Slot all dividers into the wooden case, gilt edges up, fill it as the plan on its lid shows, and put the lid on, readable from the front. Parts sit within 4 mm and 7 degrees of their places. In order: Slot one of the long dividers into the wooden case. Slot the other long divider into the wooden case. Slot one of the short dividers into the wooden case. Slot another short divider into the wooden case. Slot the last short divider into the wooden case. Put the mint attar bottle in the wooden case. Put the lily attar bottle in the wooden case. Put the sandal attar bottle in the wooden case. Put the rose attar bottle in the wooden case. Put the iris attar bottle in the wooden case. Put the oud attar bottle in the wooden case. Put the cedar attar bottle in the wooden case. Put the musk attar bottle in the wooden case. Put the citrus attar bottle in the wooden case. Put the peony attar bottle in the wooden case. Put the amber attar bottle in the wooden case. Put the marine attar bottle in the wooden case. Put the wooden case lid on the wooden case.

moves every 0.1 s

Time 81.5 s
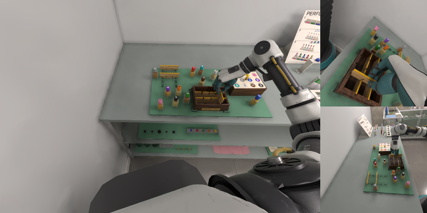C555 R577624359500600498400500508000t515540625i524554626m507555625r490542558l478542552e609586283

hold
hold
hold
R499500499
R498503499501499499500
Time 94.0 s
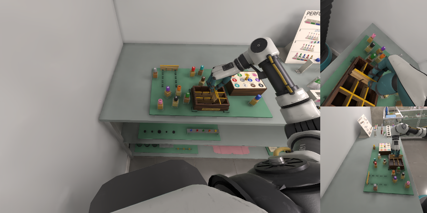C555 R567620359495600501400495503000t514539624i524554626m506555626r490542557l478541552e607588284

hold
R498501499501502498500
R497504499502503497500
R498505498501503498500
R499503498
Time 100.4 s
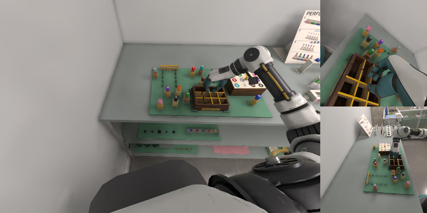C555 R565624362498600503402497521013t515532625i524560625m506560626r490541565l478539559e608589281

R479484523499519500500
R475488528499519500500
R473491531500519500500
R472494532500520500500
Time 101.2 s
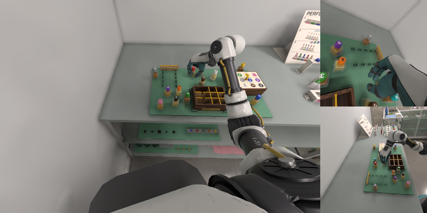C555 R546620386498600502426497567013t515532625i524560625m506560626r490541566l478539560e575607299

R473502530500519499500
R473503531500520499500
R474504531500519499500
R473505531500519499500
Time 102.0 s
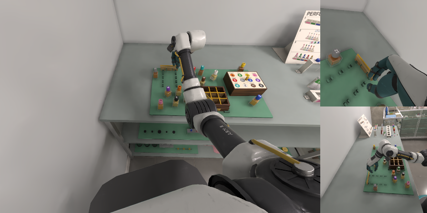C555 R526624410499600500470500596013t515532625i524560625m506560626r490541566l478539560e538602312

R479508526501519499500
R482508522501519499500
R486507516500518499500
R491506510500516499500
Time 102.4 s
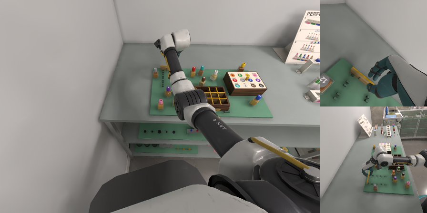C555 R519628419500600499495501600013t515532625i524560625m506560626r490541566l478539560e528594316

R494504505501512499500
hold
hold
hold
hold
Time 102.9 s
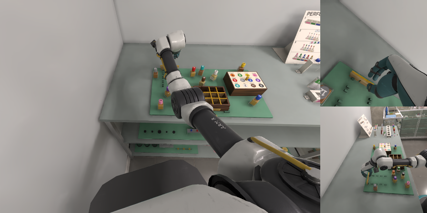C555 R518629420500600500503500600013t515532625i524560625m506560626r490541566l478539560e525592317

hold
R500499499
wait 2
R500498498
hold
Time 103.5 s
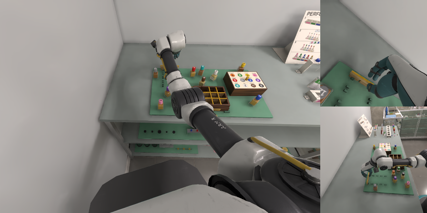C555 R518629420500600500503500600013t515532625i524560625m506560626r490541566l478539560e525592317

hold
R500503498
R500509498499501501500
R500513498
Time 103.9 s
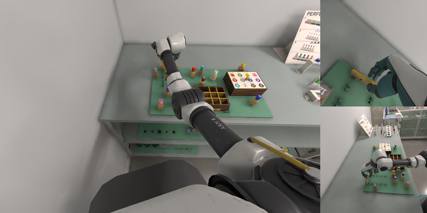C555 R519632420500600499504501600013t515532625i524560625m506560626r490541566l478539560e526592316

R499511499500500500500
R499506499
hold
hold
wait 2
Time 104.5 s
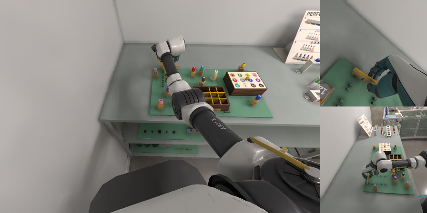C555 R519634420500600500503500600013t515532625i524560625m506560626r490541566l478539560e526593316

hold
R499497498
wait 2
R499498499
hold
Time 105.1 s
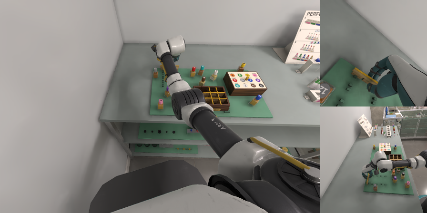C555 R518634420500600500503500600013t515532625i524560625m506560626r490541566l478539560e526593316

hold
Rt500507500i500495500m500494500
hold
Rt500507500i499494500m500494500
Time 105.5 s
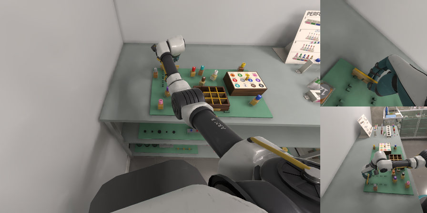C555 R518634420500600500503500600004t515537625i524557626m506556626r490541566l478539560e526592316

Rt500506500i499494500m500495500
Rt501505498i499498499m500498498
R500498498t501509496i499497498m499496497r500500498l501500498
R500493498t501510496r500500497
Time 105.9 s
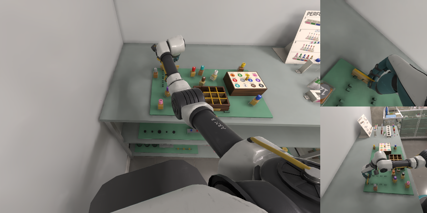C555 R518634420500600500503500600001t515539625i523555626m506555625r490541565l478539559e526592316

R500483498t501509497l501501497
R500475497500497500500t501508498m500496498r500500497
R501474495500490500500r500500497l501500498
R505475490500485501500l500500498
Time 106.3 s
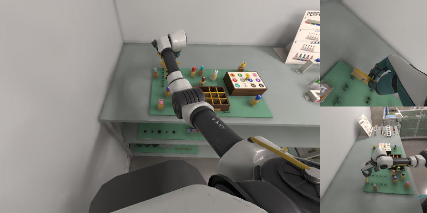C555 R519627419500600500498500600000t515540625i523555625m506555625r490541562l479540556e526592317

R511476483500481501500r500500497l500500498
R516478477500480501500
R518482471500479500500r500501498l500501498
R520485468500479501500
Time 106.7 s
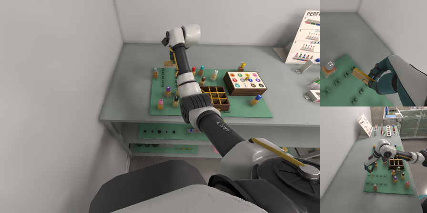C555 R524619411499600500472500596000t515540625i523555625m506555625r490541559l479540554e535598314

R521488466500479501500
R522491466500480501500r500501499l500501499
R522493465500479500500
R522494465499479501500
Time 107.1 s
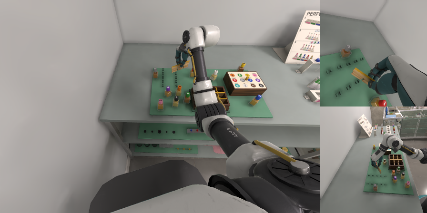C555 R532616399499600501446498584000t515540625i523555625m506555625r490542558l478541552e549605309

R522495466499479501500
R523496466499480501500
R523497465500480501500
R523498465500479501500
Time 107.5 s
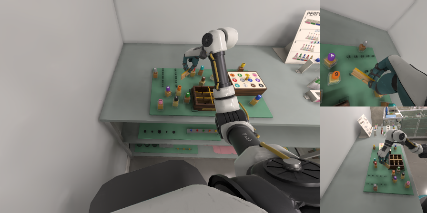C555 R540615387498600500427498569000t515540625i523555625m506555625r490542558l478541552e568607303

R522499465500479501500
R522499465500479501500
R522500466500480501500
R522501467500480501500
